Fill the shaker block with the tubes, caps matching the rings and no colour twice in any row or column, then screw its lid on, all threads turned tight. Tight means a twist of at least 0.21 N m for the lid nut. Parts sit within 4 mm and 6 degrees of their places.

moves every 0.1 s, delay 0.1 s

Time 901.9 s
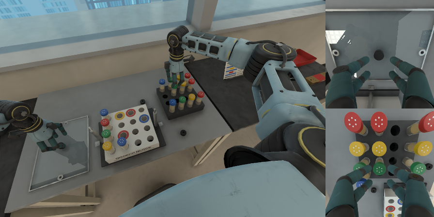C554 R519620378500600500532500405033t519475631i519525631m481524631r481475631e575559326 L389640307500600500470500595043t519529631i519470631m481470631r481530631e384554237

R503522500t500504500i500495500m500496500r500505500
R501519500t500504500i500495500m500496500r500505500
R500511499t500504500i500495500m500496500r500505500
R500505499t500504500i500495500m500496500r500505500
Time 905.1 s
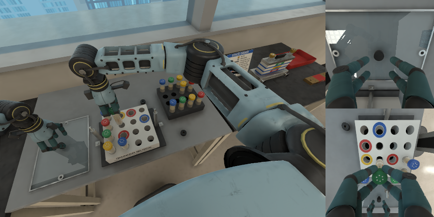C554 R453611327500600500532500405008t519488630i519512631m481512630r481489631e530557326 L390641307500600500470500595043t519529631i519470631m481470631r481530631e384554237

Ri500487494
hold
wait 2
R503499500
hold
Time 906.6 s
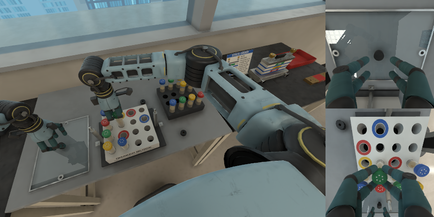C554 R454623327500600500532500405008t519488630i519512631m481512630r481489631e530562326 L390641307500600500470500595043t519529631i519470631m481470631r481530631e384554237

R502516499t499509496i501483492m501486494r501516492
R502507499t499506497i501487494m501490496r501513494
Rm501490496r501512495
Rm501490496r501512495
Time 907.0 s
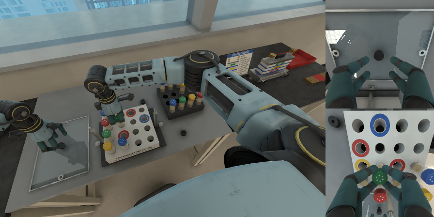C554 R454627327500600500532500405008t519488630i519512631m481512630r481489630e530564325 L390641307500600500470500595043t519529631i519470631m481470631r481530631e384554237

Rm501490496r501512495
hold
Rt500503499i500493498m500495498r500506498
R501498500t500501500i500501500m500499500r500501500
R502491500t500498500i500502500m500502500r500498500
R502480500t500496500i500504500m500504500r500496500
R508473504t500489500i500510500m500510500r500489500
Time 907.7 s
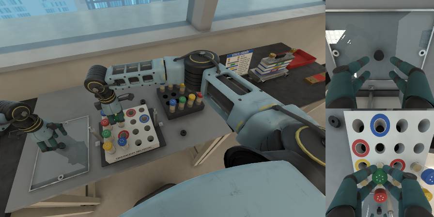C554 R454627327500600500532500405011t519487630i519514631m481513630r481487631e530564326 L390641307500600500470500595043t519529631i519470631m481470631r481530631e384554237

R518472511t499487501i500512500m500513501r500487500
R532478521t499492501i500509500m500510501r500490500
R544488531i500504500m500505501r500496500
R553496537t500501500m500501500
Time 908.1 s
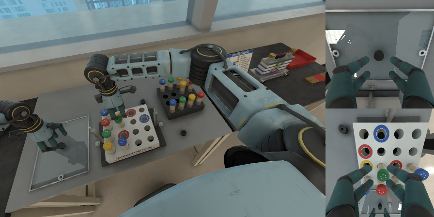C554 R459618331500600501532501405033t519475631i519524631m481524631r481476631e536560328 L390641307500600500470500595043t519529631i519470631m481470631r481530631e385554237

R558501541t500501500i500499500
R559502541
R559502541
R558502541e543496498
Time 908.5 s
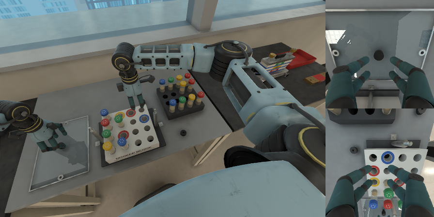C554 R476618343499600500532500405033t518476631i519525631m481525631r481475631e552559330 L390640307500600500470500595043t519529631i519470631m481470631r481530631e384554237

R558502541
R558502542
R559502541
R559502541
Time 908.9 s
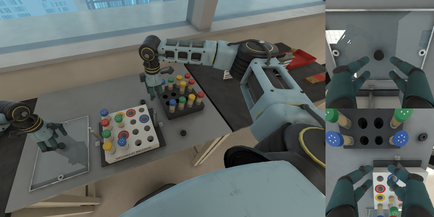C554 R496619357499600500532500405033t518476631i519524631m481524631r481475631e567559328 L390641307500600500470500595043t519529631i519470631m481470631r481530631e384554237

R559502541
R557502541
R556502540
R550502535
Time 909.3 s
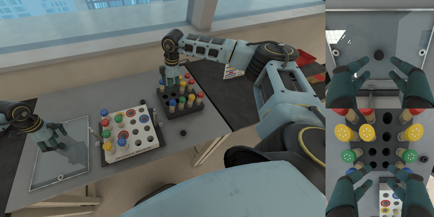C554 R515619371499600500532500405033t518476631i519524631m481524631r481475631e577559325 L389641307500600500470500595043t519529631i519470631m481470631r481530631e384554237

R540502528
R527501518
R514500509
hold
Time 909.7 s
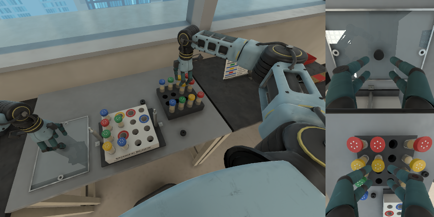C554 R530620381499600500532500405033t518476631i519524631m481524631r481475631e581559324 L389641307500600500470500595043t519529631i519470631m481470631r481530631e384554237

hold
hold
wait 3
R499499498
hold
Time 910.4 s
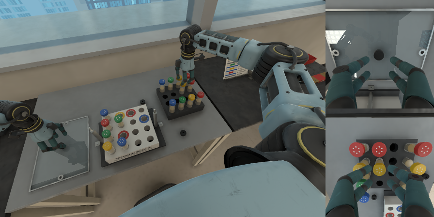C554 R531620382500600500532500405033t518476631i519524631m481524631r481475631e581559324 L389641307500600500470500595043t519529631i519470631m481470631r481530631e384554237

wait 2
R500499499
hold
R500501499t500505500i500495500m500495500r500505500
R501508500
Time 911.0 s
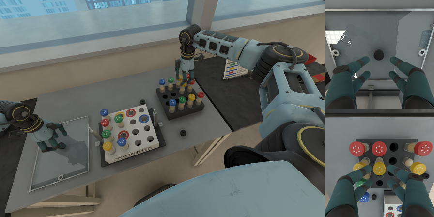C554 R531620382500600500532500405032t518476631i519524631m481524631r481475631e581559324 L389641307500600500470500595043t519529631i519470631m481470631r481530631e384554237

R503517501t500505500i500495500m500495500r500505500
R503521501t500505500i500495500m500495500r500505500
R502519500t500505500i500495500m500495500r500505500
R501512499t500505500i500495500m500495500r500505500
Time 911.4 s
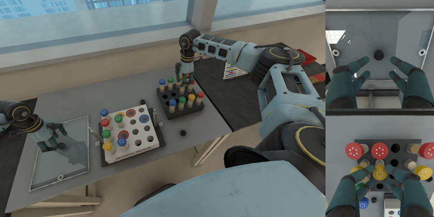C554 R532626383500600500532500405020t518482631i519518631m481518631r481481631e581561324 L389641307500600500470500595043t519529631i519470631m481470631r481530631e384554237

Rt500505500i500495500m500495500r500505500
Rt500505500i500495500m500495500r500505500
Rt500500499i500499500m500501500r500502500
Rt500505498i500492497m500493497r500507497
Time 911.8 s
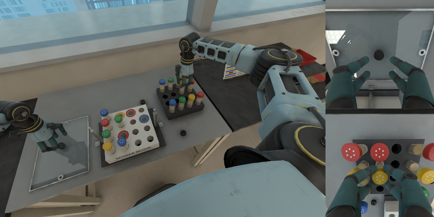C554 R532628383500600500532500405012t519487632i519515632m481515632r481485631e580562324 L389641307500600500470500595043t519529631i519470631m481470631r481530631e384554237

R500499499t500509496i500485494m500485494r500514494
R500490499t500513495i500480491m500479491r500519491
R500478499m500481491
R498463498t500512495i500482491r500518492
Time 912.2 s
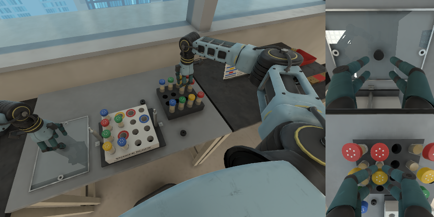C554 R532627383500600500532500405007t519489630i519512631m481512630r481488630e580562324 L389641307500600500470500595043t519529631i519470631m481470631r481530631e384554237

R494456495t499509496i500485493m500485493r500515493
R481461488t499507497i500488495m500488495r500512495e494484504
R468473481t499508497i500487494m500486494r500514494e487488505
R454486474t499510496i500485493m500484493r500516493
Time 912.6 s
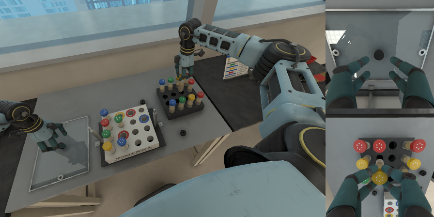C554 R528614381500600501532501405006t519489630i519511630m481512630r481487630e581557324 L389640307500600500470500595043t519529631i519470631m481470631r481530631e384554237

R446493470t499511495i500483492m500482492r500518492
R441497467t499509496i500485493m500485493r500515493
R440499466t499507497i500488495m500488495r500512495
R440499466t499508497i500487494m500487494r500513494
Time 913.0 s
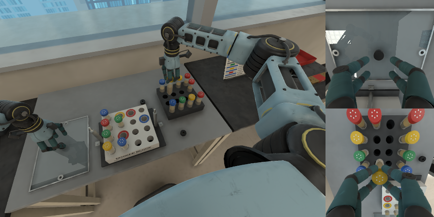C554 R511611372500600500532500405006t519490630i519511630m481512630r481488630e574556326 L389640307500600500470500595043t519529631i519470631m481470631r481530631e384554237

R441499467
R441499467t499507497i500488495m500488495r500513495
R441499467t499509497i500486494m500486494r500514494
R441499467
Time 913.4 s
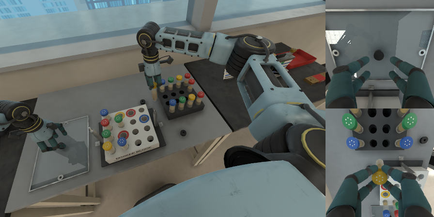C554 R488611360501600500532500405006t519489630i519511630m481512630r481487630e558556330 L390640307500600500470500595043t519529631i519470631m481470631r481530631e384554237

R441499467t499508496i500487494m500487494
R441498467t499509496i500485493m500485493r500515493
R441498467t499510495i500484492m500483492r500517492
R443498467i500483492m500482492r500518492
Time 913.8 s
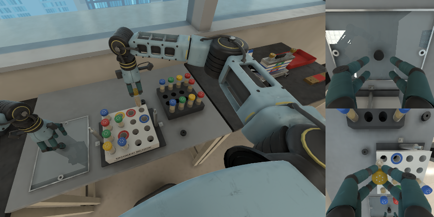C554 R468611350501600500532500405006t519489630i519511630m481512630r481488630e541556329 L390641307500600500470500595043t519529631i519470631m481470631r481530631e384554237

R446499469
R455499474t499511496
R466499481
R481499488
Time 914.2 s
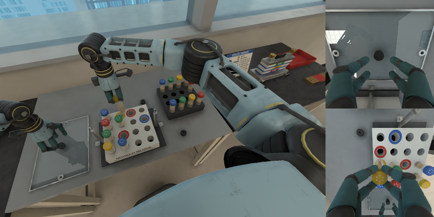C554 R453611342501600500532500405005t519490630i519511630m481512630r481488630e529556325 L390641307500600500470500595043t519529631i519470631m481470631r481530631e385554237

Rt499509496i500486493m500485493r500515493
hold
hold
hold
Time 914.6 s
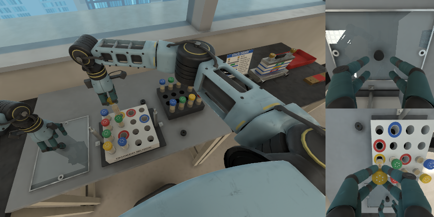C554 R449611340500600500532500405005t519490630i519511630m481512630r481488630e524556323 L390641307500600500470500595043t519529631i519470631m481470631r481530631e384554237

Rt499507497i500488495m500488495r500512495
hold
hold
R503499500
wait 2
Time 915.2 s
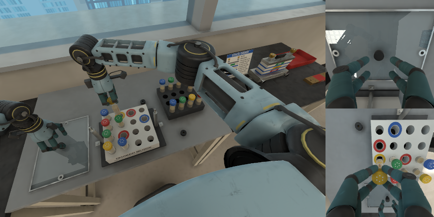C554 R449611340500600500532500405006t519490630i519512630m481512630r481488630e524556323 L390641307500600500470500595043t519529631i519470631m481470631r481530631e384554237

hold
hold
R504509501
R505520502
R505532502
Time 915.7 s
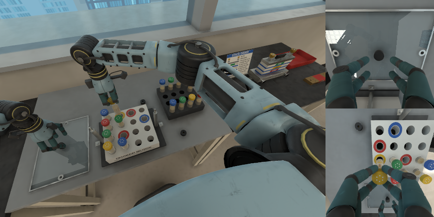C554 R449612340500600500532500405006t519490630i519512630m481512630r481488630e524556324 L390641307500600500470500595043t519529631i519470631m481470631r481530631e384554237

R504538501
R502536500
R502529499t499508497i500486494m500486494r500514494
R502517499t499510496i500484493m500484493r500516493
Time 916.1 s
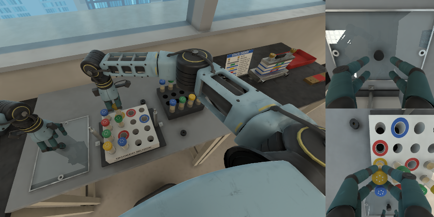C554 R450625341500600500532500405006t519490630i519512631m481512630r481488630e525563323 L390641307500600500470500595043t519529631i519470631m481470631r481530631e384554237

Rt499511495i500482492m500482492r500518492
Rt499507497i500488495m500488495r500512495
hold
hold
R502498500t499505498i500490496m500490496r500510496
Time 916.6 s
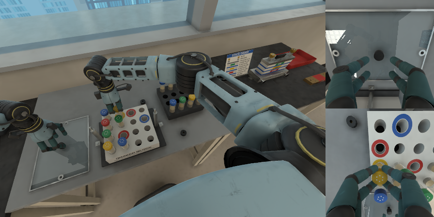C554 R450627341500600500532500405006t519489630i519512631m481512630r481488630e525564323 L390641307500600500470500595043t519529631i519470631m481470631r481530631e384554237

R502496500t499498499i500499498m500499498r500501498
R502486500t499489500i500509500m500508500r500492500
R504477501t499487501i500512501m500512501r500489501
R513471505t500487501i500513501m500513501r500488501
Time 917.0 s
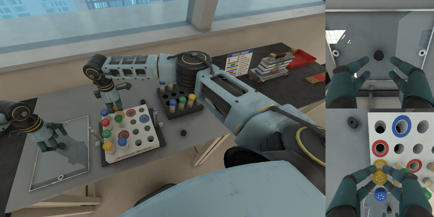C554 R450625341500600500532500405016t519483630i519515630m481516630r481484630e525563323 L390641307500600500470500595043t519529631i519470631m481470631r481530631e384554237

R525473511t500494501m500508501r500493501
R541482519i500503500m500503500r500497500
R553492525t500501500
R561499529
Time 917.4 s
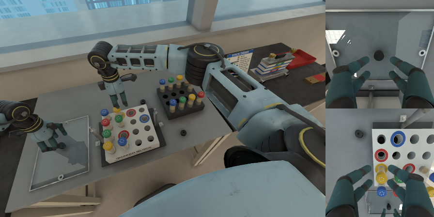C554 R459617345500600501532501405034t518475631i519525631m481525631r481475631e532559326 L390641307500600500470500595043t519529631i519470631m481470631r481530631e385554237

R564501531
R564502531e550496506
R564502531e549498502
R564502531e547497499
